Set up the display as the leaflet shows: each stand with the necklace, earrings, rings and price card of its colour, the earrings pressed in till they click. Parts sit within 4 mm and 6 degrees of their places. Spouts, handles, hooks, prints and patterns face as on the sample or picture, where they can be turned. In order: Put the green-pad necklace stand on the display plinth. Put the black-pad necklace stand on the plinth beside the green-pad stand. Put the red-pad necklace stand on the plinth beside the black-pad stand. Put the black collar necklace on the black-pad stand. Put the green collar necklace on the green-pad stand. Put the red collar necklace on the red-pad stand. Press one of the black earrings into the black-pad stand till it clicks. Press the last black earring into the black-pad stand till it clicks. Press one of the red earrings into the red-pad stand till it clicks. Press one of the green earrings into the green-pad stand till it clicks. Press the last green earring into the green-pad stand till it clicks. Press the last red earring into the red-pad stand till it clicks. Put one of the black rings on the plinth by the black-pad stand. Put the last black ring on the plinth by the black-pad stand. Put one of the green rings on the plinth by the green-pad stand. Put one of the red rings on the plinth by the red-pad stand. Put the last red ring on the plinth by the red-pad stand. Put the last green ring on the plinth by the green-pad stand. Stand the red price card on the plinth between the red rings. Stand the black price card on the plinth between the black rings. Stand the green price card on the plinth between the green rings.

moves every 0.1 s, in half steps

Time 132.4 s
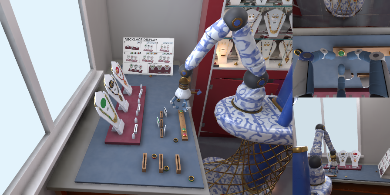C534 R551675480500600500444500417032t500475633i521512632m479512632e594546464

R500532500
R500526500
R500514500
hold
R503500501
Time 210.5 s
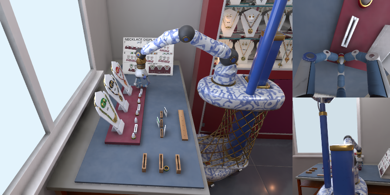C534 R490679551498600496403499524017t500483632i515508632m486507632e557577526

R500516500
hold
hold
hold
Rt500502499i496498497m503498498
R500502500t500500501i499500500m501500500
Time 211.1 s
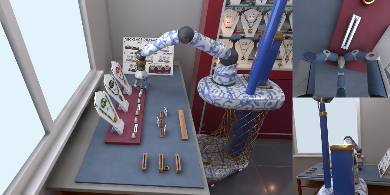C534 R490681551498600496403499524017t500483632i515508632m486507631e556578526

Rt500499500i501500500m499500500
Rt500498500i501501500m499501500
Rt500497500i502501500m498501500
Rt500497500i502501500m497502500
Rt500496500i502501500m497502500
R501498502m497502501
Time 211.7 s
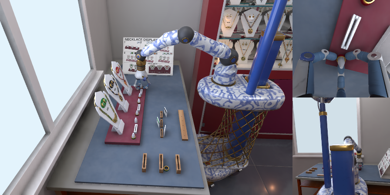C534 R490681551498600496403499524025t500478631i518509632m483509631e556578526

R501482502m497502501
R500464500m499501501
R502448495t500501500i501501500m499501500
R507440490500502500500t500501501m499501501
R514442478500504500500e525466478
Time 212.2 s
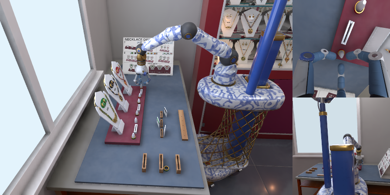C534 R491669549498600496403499525028t500478632i519510632m481511632e559572525

R518452466500506500500
R518464466499506498500
R514476476i500501501
R507488490502502499500
R503496497
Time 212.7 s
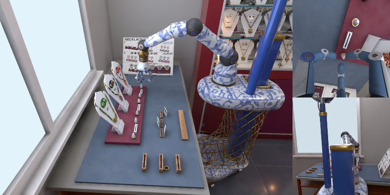C534 R494662543498600497404499528029t500478633i520511633m481511633e565566520

hold
hold
hold
B500503500
B500508500
R499500498 B500514500
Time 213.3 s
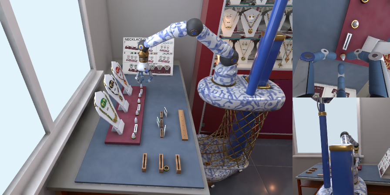C534 R494663541498600497404499528029t500478633i520511633m481511633e565566518

B500520500
B500526501
B500531501
B500535500
B500539500
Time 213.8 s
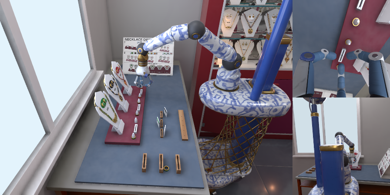C534 R493663525498600497404499528029t500478633i520511633m481511633e564566504

B500543501
B500547501
B500550501
B500552501
B500554501
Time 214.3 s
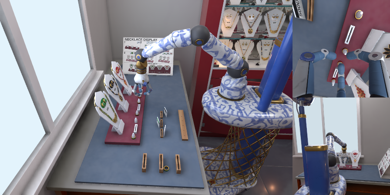C534 R491663498498600497404499528029t500478633i520511633m481511633e562566478

B500555500
B500555500
B500555501
B500554501
B500552501
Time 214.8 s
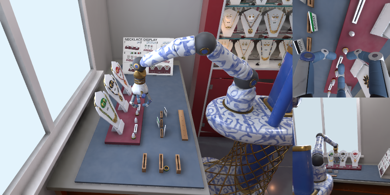C534 R489663467498600497404499527029t500478633i520511633m481511633e560566448

B500550501
B500547501
B500544500
B500540500
B500536501
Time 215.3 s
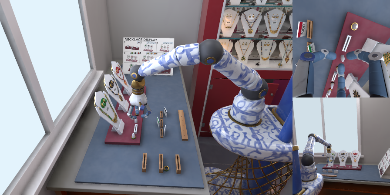C534 R488663443498600497404499527029t500478633i520511633m481511633e559566423

B500532501
B500527500
B500521500
B501515500
B501509500
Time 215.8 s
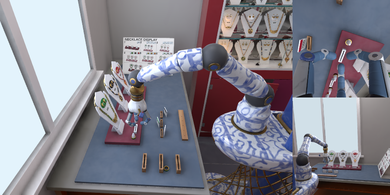C534 R487663431498600497404499527029t500478633i520511633m481511633e558566409

hold
hold
hold
hold
hold
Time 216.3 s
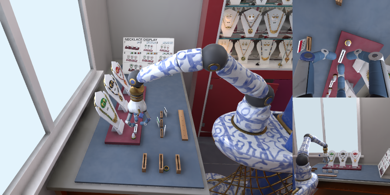C534 R487663431498600497404499527029t500478633i520511633m481511633e558566408

R512500482500504500500t500494500i504503500m495503500
R523500462500506500500t500489501i509505501m491506501
R537500439502510499500t500487506i513508508m487508508
R545500422502512499500t500489508
R552500413501514497500
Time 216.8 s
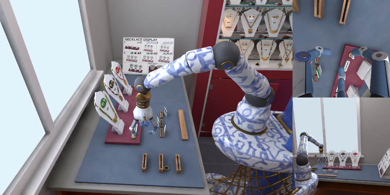C534 R495663416498600498406499535059t500463640i532519640m467519640e564561401

R553498410501516497500
R553500410501516497500i501500500
R555502409501514497500t500499500e548488449
R553504410501514497500t500500499
R553508410501516497500
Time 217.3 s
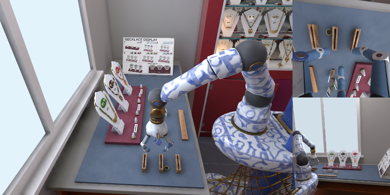C534 R510663392499600499412499548062t500461641i534520641m467520641e578557388

R547520417502514499500
R540532426502512499500
R531534445501508497500t500500501
R520528465499506498500
R509514485
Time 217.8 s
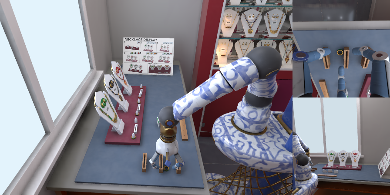C534 R519671377500600501417500556062t500461641i534519641m467520641e584559379

R503504497
hold
hold
R501512502500502500500
R503526503500506500500
R503534503
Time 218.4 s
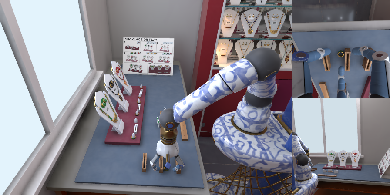C534 R519674377500600500418500558062t500461641i534519641m467520641e583560378

R502534504500502500500
R501534502
R502532499
R500522496
R500514489
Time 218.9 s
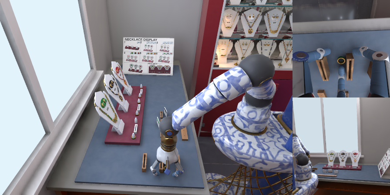C534 R519682377500600500419500558062t500461641i534519641m467520641e579564377

R497506484
R498502481
R498500481
R498500481e507508486
R498500481
